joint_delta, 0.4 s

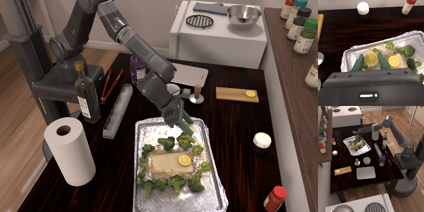R joints 29 52 58 33 41 126, 713 -335 113, 63 6 -78, 9 -100 0, 43. Torso joints 365. Base. Camera 734 -954 786, -16 71 -68, 98 22 0

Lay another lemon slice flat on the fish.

R578522477508509479499 B500500500
